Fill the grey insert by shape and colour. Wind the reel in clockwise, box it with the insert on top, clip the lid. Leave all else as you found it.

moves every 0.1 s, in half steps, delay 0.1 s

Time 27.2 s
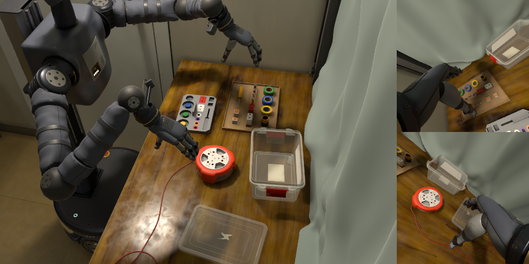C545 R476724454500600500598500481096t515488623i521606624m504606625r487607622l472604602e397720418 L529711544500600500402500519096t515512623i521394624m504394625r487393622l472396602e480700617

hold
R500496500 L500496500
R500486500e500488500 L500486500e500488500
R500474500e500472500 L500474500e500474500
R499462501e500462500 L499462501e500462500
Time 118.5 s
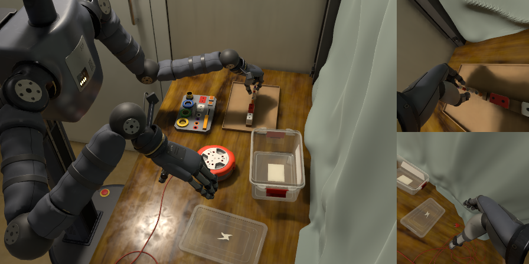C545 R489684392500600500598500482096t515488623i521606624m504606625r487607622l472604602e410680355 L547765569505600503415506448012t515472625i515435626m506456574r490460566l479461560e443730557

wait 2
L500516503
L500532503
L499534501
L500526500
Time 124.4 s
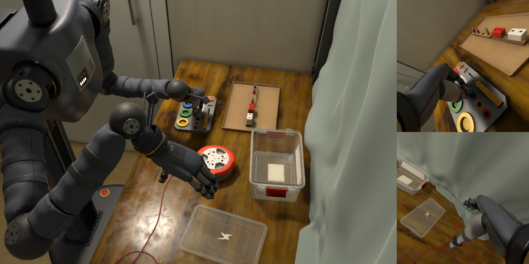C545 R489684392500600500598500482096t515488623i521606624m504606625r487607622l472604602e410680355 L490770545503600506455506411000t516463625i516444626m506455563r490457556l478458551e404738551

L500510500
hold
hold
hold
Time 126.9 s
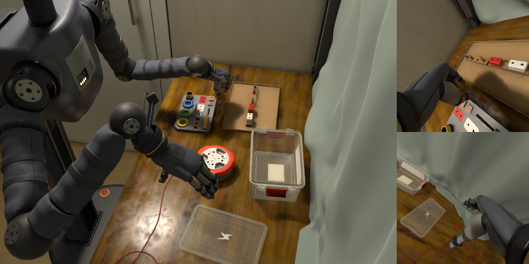C545 R489684392500600500598500482096t515488623i521606624m504606625r487607622l472604602e410680355 L517761563504600504429506430011t515472625i515435625m507457574r490460566l479461560e422734568

L585500555500530497500
L584500557500530497500
L581500557500528500500
L572504549500526500500
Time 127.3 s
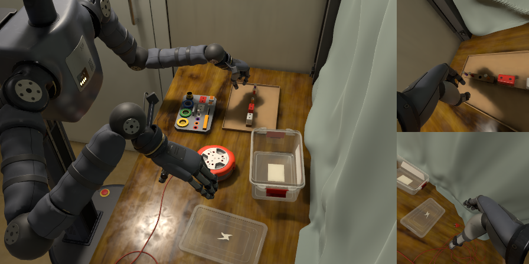C545 R489684392500600500598500482096t515488623i521606624m504606625r487607622l472604602e410680355 L535761575505600503415506448011t515472625i515435625m507457574r490460566l479461560e434727577

L560510541500522497500
L540518528500514497500
L522522514499508499500
L509516505
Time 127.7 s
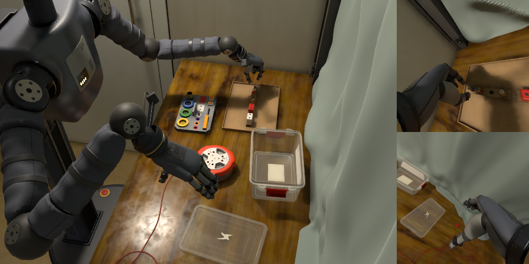C545 R489684392500600500598500482096t515488623i521606624m504606625r487607622l472604602e410680355 L549763584505600502408506462011t515472625i515435625m507457574r490460566l479461560e443721581

L501506501501500499500
hold
L499500499
L499502499
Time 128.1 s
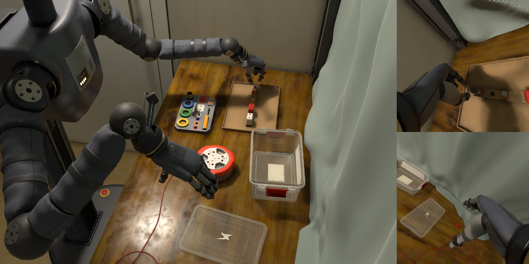C545 R489684392500600500598500482096t515488623i521606624m504606625r487607622l472604602e410680355 L550765584506600502407506463011t515472625i515435625m507457574r490460566l479461560e444721580

L499516499
L500532497
L500536497
L501528499
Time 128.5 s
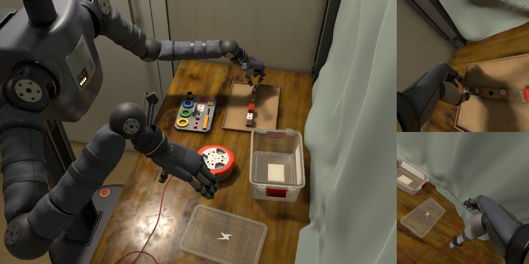C545 R489684392500600500598500482096t515488623i521606624m504606625r487607622l472604602e410680355 L550768584506600502407506463011t515472625i515435625m507457574r490460566l479461560e444722579

L500514500
hold
hold
hold
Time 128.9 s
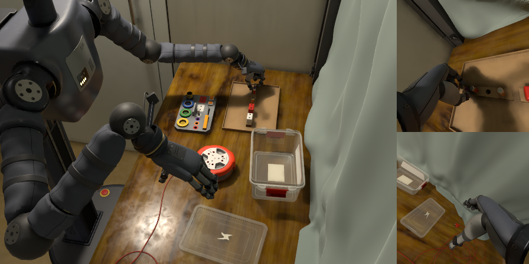C545 R489684392500600500598500482096t515488623i521606624m504606625r487607622l472604602e410680355 L550772584506600502407506463011t515472625i515435625m507457574r490460566l479461560e444722578

Lt500494500i500504500
Lt500493500i500505500
Li500505500
Lt500494499i501505500
Lt500494499i501505500
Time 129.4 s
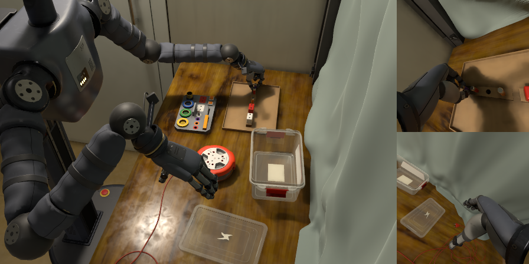C545 R489684392500600500598500482096t515488623i521606624m504606625r487607622l472604602e410680355 L550772584506600502407506463002t515466625i516440626m507457574r490460566l479461560e444722578

Li501505500
Lt500498499i500503499
Lt501494498i501507497m500500499r500500498l500500498
Lt501490497i501510496m500500497r500500497
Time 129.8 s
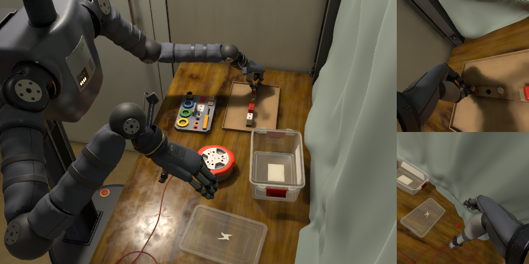C545 R489684392500600500598500482096t515488623i521606624m504606625r487607622l472604602e410680355 L550772584506600502407506463000t515464625i516442626m507457574r490460566l479461560e444722578

Lt501490497l501500497
Lt501489496m500500497r500500497
Lm500500497r500500497l501500498
Lt501490497m500500497l500500498
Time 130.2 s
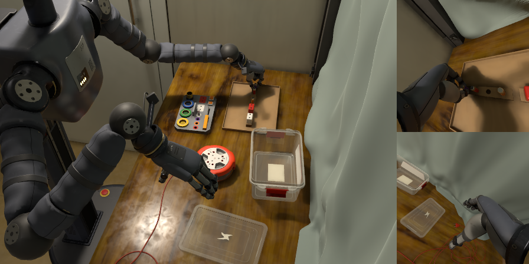C545 R489684392500600500598500482096t515488623i521606624m504606625r487607622l472604602e410680355 L550772584506600502407506463000t515463624i516443625m507457570r491460562l479461557e444722578

L500498500m500500497r500500497l500500498
L500482500
L499462499t502490497m500500497r500500497l500499498
L487440491
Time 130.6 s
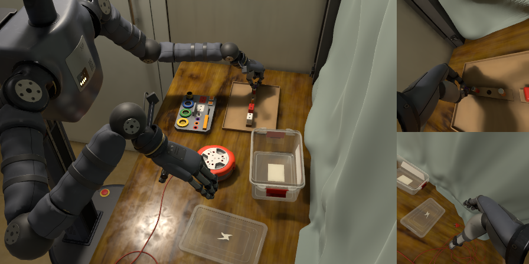C545 R489684392500600500598500482096t515488623i521606624m504606625r487607622l472604602e410680355 L550769584506600502407506463000t515463624i516443625m507457567r491460559l479460554e444722579

L471430479e480496525
L447448460m500499498r499499499l500499498
L424476444
L412494436
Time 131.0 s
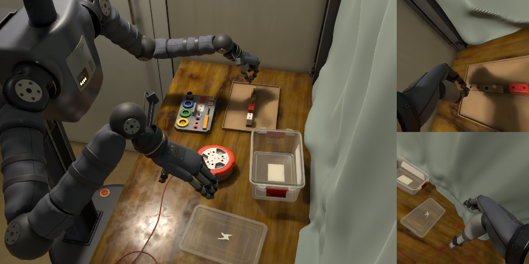C545 R489684392500600500598500482096t515488623i521606624m504606625r487607622l472604602e410680355 L541757577506600502407507463000t515463624i516443625m507456564r490460557l479459552e439722583

L412498434499498501500m500499498r500498499l500499499
L412502434
L412502434
L412502434
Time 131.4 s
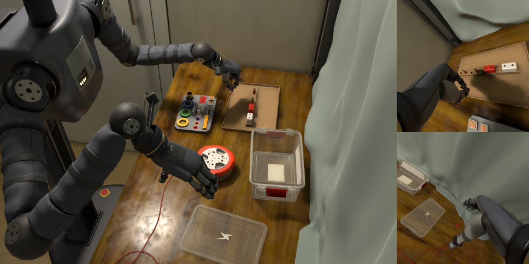C545 R489684391500600500598500482096t515488623i521606624m504606625r487607622l472604602e410680355 L522757563506600502408507462000t515463624i516443625m507455562r490458556l478458551e424728581

L412502434
L412502434500498503500
L413502435
L421504442e445506480
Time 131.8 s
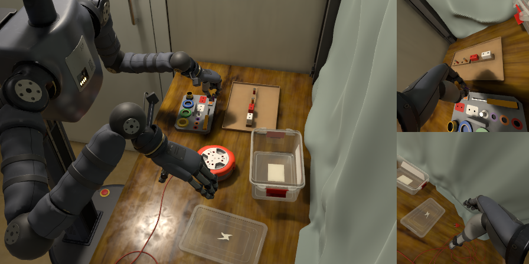C545 R489684392500600500598500482096t515488623i521606624m504606625r487607622l472604602e410680355 L503757549506600502408506462000t515463624i516443625m507455562r490458556l478458551e410732576

L434510451500500500500e451502485
L454518467
L475522480
L491516492
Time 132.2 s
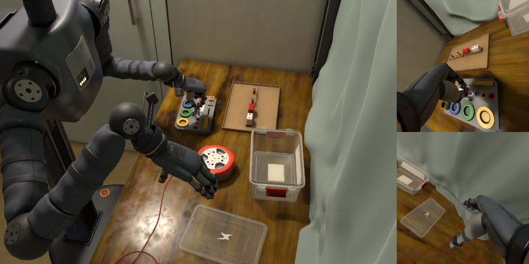C545 R489684391500600500598500482096t515488623i521606624m504606625r487607622l472604602e410680355 L490760540506600502408507461000t515463624i516443625m507455562r490458556l478458551e399732573

hold
hold
hold
L500512500
L501526499
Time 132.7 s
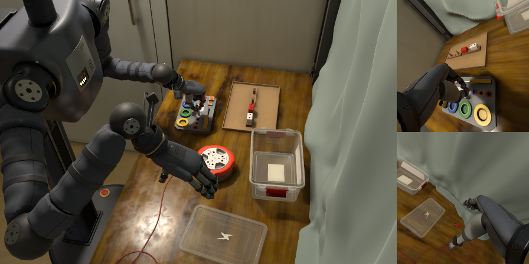C545 R489684392500600500598500482096t515488623i521606624m504606625r487607622l472604602e410680355 L489761539506600502408506462000t515463624i516443625m507455562r490458556l478458551e398733572

L501534499
L500532500
L500526500
L500516500
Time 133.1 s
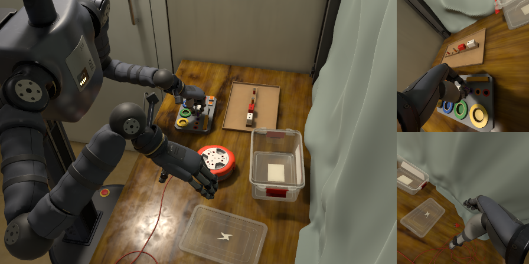C545 R489684392500600500598500482096t515488623i521606624m504606625r487607622l472604602e410680355 L490768539506600502408506462000t515463624i516443625m507455562r490458556l478458551e396732571

L500508500
hold
hold
hold
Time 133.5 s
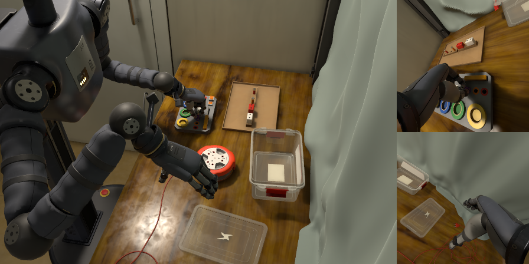C545 R489684391500600500598500482096t515488623i521606624m504606625r487607622l472604602e410680355 L490770539506600502408506462000t515463624i516443625m507455562r490458556l478458551e395733571

L500504500
L500510500
L499510501
L499508501
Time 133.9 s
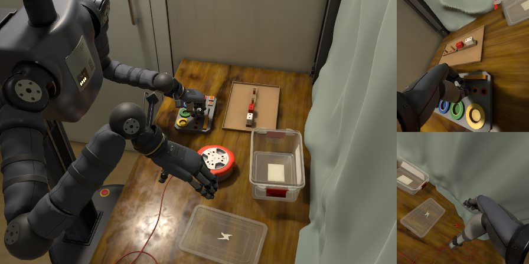C545 R489684391500600500598500482096t515488623i521606624m504606625r487607622l472604602e410680355 L490771539506600502408506462000t515463624i516443625m507455562r490458556l478458551e395733571

L500506500
hold
hold
hold
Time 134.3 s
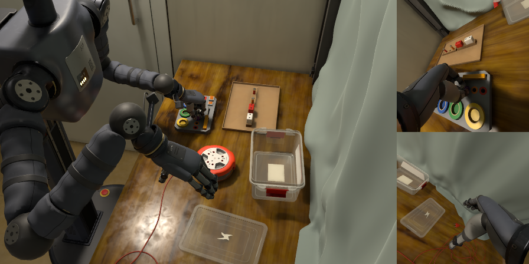C545 R489684392500600500598500482096t515488623i521606624m504606625r487607622l472604602e410680355 L490772539506600502408506462000t515463624i516443625m507455562r490458556l478458551e395733571

L500496500t502495499i501504499
L500494500t501500500i500501500
Lt500502500i500499500
Lt500503500i500497500
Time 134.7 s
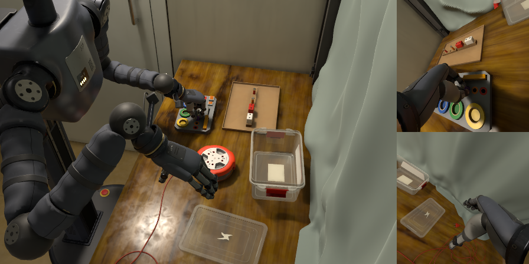C545 R489684392500600500598500482096t515488623i521606624m504606625r487607622l472604602e410680355 L490771539506600502408506462001t515464625i516442626m507455562r490458556l478458551e395733571

Lt500503500i500496500
Lt500505500i499495500m500500502r500501502l500501501
Lm500503504r500503503l501502505
Lm500501505r500502506l500501503
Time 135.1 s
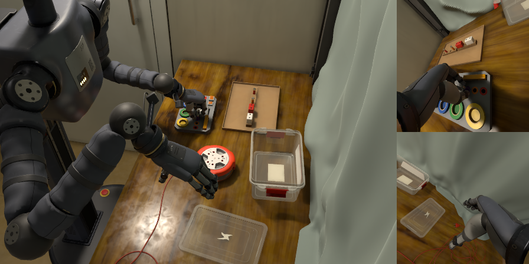C545 R489684392500600500598500482096t515488623i521606624m504606625r487607622l472604602e410680355 L490771539506600502408506462007t515469625i516438625m507455563r490458557l478458551e395733571

L500498500t500502500i500498500m499501507r500501504l501502506
L500482500m499500506r500500503
L503464503i500499500m500499504r500500502e513500506
L520454510t500501500m500500502r500500502l500500502e532502510
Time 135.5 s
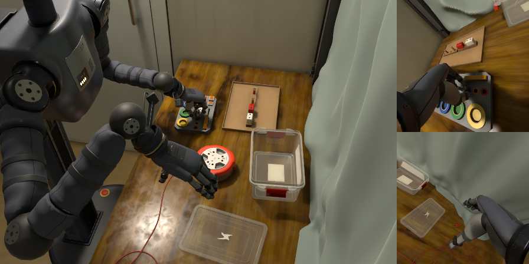C545 R489684392500600500598500482096t515488623i521606624m504606625r487607622l472604602e410680355 L490769539506600502408506462010t515471625i515435626m506457571r490460562l479461558e395733571

L545454519m500500502r500500502e550504507
L569470528m500500502r500500502e564502507
L585490537m500500502r500500502e573500509
L594498539
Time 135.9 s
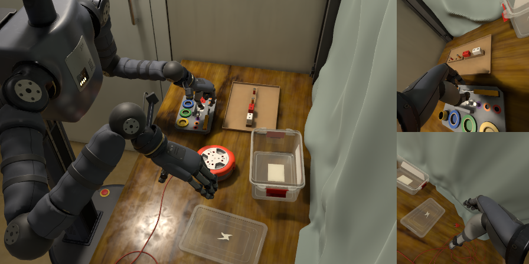C545 R489684391500600500598500482096t515488623i521606624m504606625r487607622l472604602e410680355 L501761544506600502408506462011t515472624i515435626m506456573r490460565l479461559e405733573

L594500539500502500500
L594498539
L593498541
L593500538
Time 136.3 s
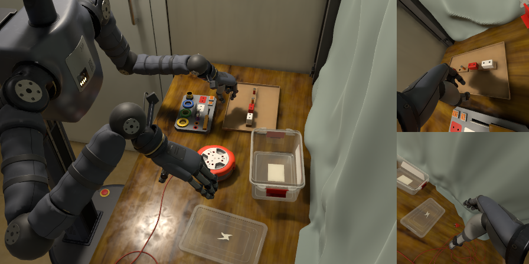C545 R489684392500600500598500482096t515488623i521606624m504606625r487607622l472604602e410680355 L522761552505600502407506462011t515472624i515435626m506457574r490460566l479461559e422732574

L590500538500502497500
L580504534
L567510528
L545516519
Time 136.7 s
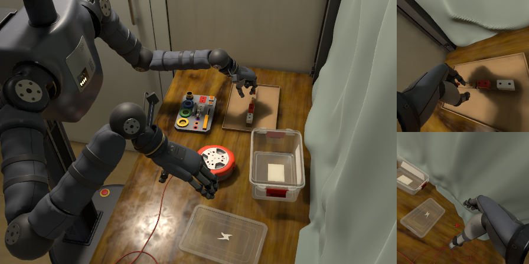C545 R489684392500600500598500482096t515488623i521606624m504606625r487607622l472604602e410680355 L541762560505600502407506463011t515472624i515435626m506457574r490460566l479461559e437728573

L525520509
L509514502
hold
L499500499500500500500
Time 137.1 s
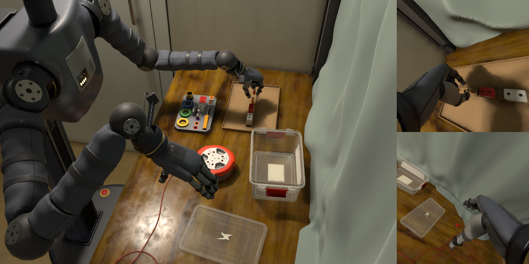C545 R489684392500600500598500482096t515488623i521606624m504606625r487607622l472604602e410680355 L546765562506600502407506463011t515472624i515435626m506457574r490460566l479461559e442726572

hold
L500502500
L500516500
L500532497
L500534497
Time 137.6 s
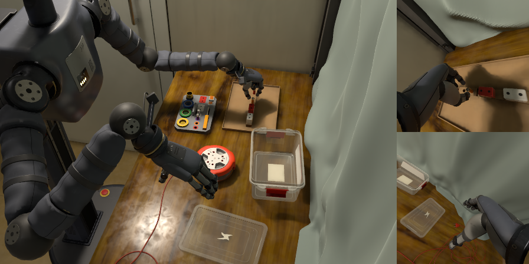C545 R489684392500600500598500482096t515488623i521606624m504606625r487607622l472604602e410680355 L546767562506600502407506463011t515472624i515435626m506457574r490460566l479461559e442727571

L500526500
L499516501
hold
hold
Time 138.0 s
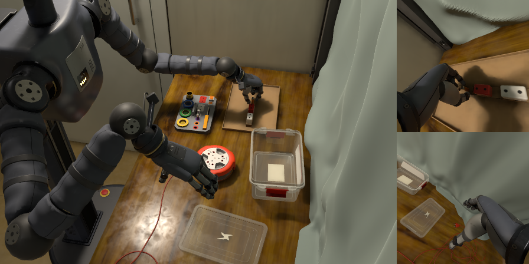C545 R489684392500600500598500482096t515488623i521606624m504606625r487607622l472604602e410680355 L546772562506600502407506463011t515472624i515435626m506457574r490460566l479461559e441727570

hold
Lt500495500i500505500
hold
Lt500495500i500506500
Lt500495500i501506500
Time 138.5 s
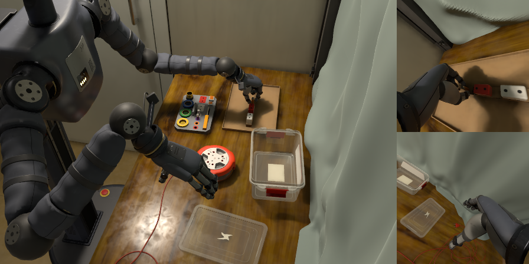C545 R489684392500600500598500482096t515488623i521606624m504606625r487607622l472604602e410680355 L546772562506600502407506463005t515468625i515439626m506457574r490460566l479461559e441727570

Lt500495500i501506500
Lt500495500i501506500
Lt500497499i500504499
Lt501493497i501507497m500500498r500499498l500500499
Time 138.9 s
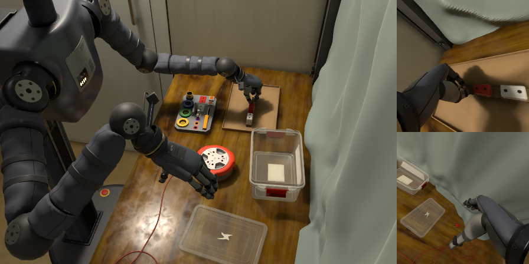C545 R489684392500600500598500482096t515488623i521606624m504606625r487607622l472604602e410680355 L546772562506600502407506463000t515465625i516443627m506457574r490460566l479461559e441727570

Lt501489496i502511495m500500497r500500497l501500497
Li502510496m500500497
Lt501489497m500500497r500500497
Lt502489497m500500497r500500497l501500498
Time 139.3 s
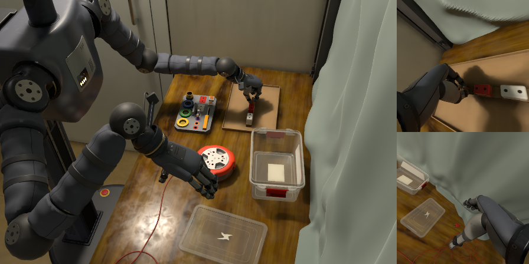C545 R489684392500600500598500482096t515488623i521606624m504606625r487607622l472604602e410680355 L546772562506600502407506463000t514464624i516444625m506456571r490460563l479461557e441727570

Lm500500497l500500498
Lm500500497r500500497l500500498
Lm500500497l500500498
L500492500
L500478500m500500497r500499498l500499498e503494511
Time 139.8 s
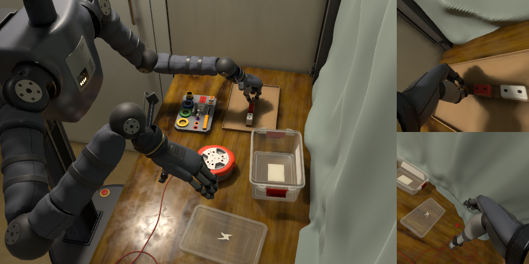C545 R489684392500600500598500482096t515488623i521606624m504606625r487607622l472604602e410680355 L546772562506600502407506463000t514464624i517444625m506456567r491460559l479461554e441727570

L496456499
L488438495
L468440485t503489497m500499498r499499499l500499499
L442456472
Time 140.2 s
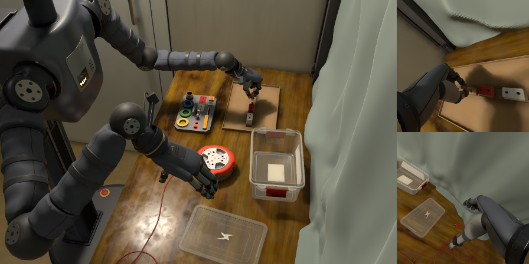C545 R489684392500600500598500482096t515488623i521606624m504606625r487607622l472604602e410680355 L544763561506600502407506463000t514464624i517444625m507456564r491459558l479460552e441726573

L423476463
L414490458r500499499l500499499
L413498456500498500500
L413502453
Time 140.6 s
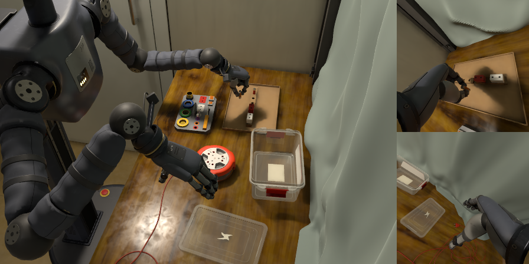C545 R489684392500600500598500482096t515488623i521606624m504606625r487607622l472604602e410680355 L529757554506600502407507463000t515464625i517444625m507455563r490458557l478459551e430730574

L411502455
L413502456e439508496
L413502456499498501500e440506495
L414502458
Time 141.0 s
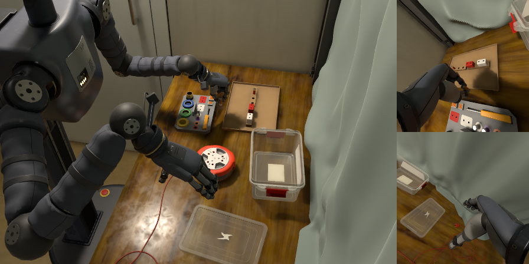C545 R489684391500600500598500482096t515488623i521606624m504606625r487607622l472604602e410680355 L510757544507600502408507463000t515464625i517444625m507455563r490458556l478458551e416733572

L420504460
L432508465
L451514474
L471520484
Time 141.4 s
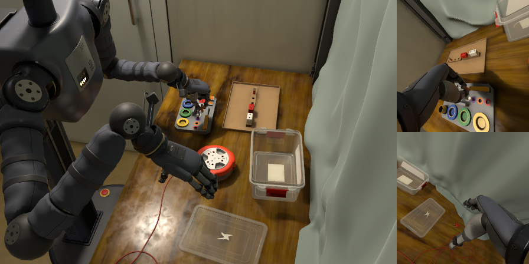C545 R489684391500600500598500482096t515488623i521606624m504606625r487607622l472604602e410680355 L493758535506600502408507462000t515464625i517444625m507455563r490458556l478458551e403734570

L487518494
L496510499
hold
hold
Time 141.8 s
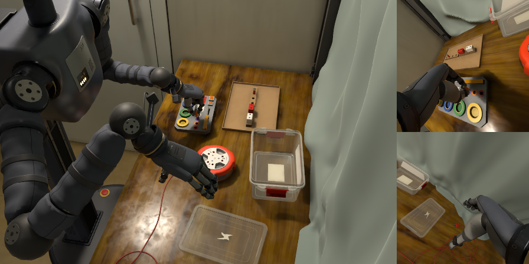C545 R489684392500600500598500482096t515488623i521606624m504606625r487607622l472604602e410680355 L489761533506600502408506462000t515464625i517444625m507455563r490458556l478458551e399734569

L501512499
L501526499t504489496i501509497r500499500
L501534499
L500532500500498500500e497498503
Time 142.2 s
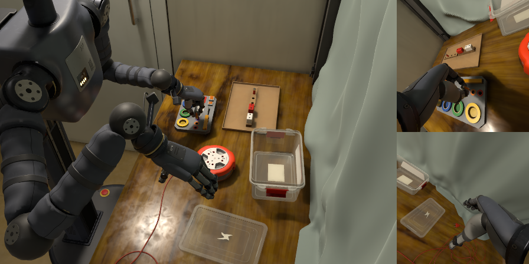C545 R489684391500600500598500482096t515488623i521606624m504606625r487607622l472604602e410680355 L489764533506600502408506462000t515464625i516444625m507455563r490458556l478458551e398734569

L500526500
L500516500
L499508499t501490497
hold
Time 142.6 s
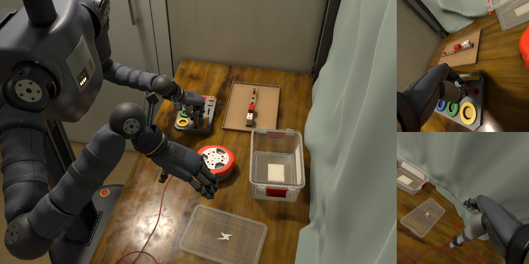C545 R489684392500600500598500482096t515488623i521606624m504606625r487607622l472604602e410680355 L489769533506600502408506461000t517463624i516444626m507455563r490457556l478458551e398734569

hold
hold
L501502501
L503500503
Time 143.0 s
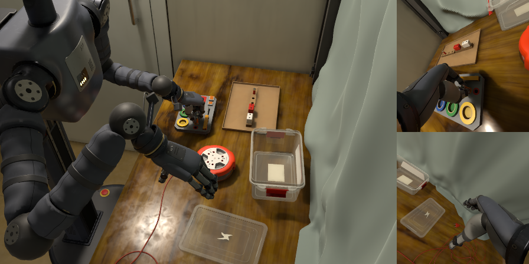C545 R489684392500600500598500482096t515488623i521606624m504606625r487607622l472604602e410680355 L489769533506600502408506461000t517464624i516444626m507455563r490457556l478458551e397734569

L502500504t500490497i502510497
L499500504
L496500502
L494500500
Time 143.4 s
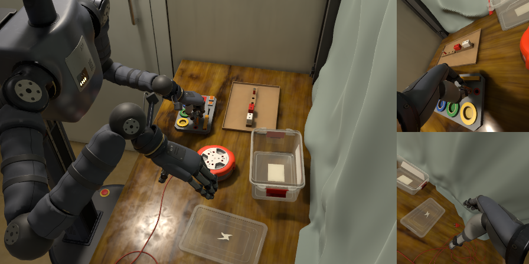C545 R489684391500600500598500482096t515488623i521606624m504606625r487607622l472604602e410680355 L489769533506600502408506461000t517464624i517444626m507455563r490457556l478458551e397733570

L496500496
L500500494
L503500494
L504500496
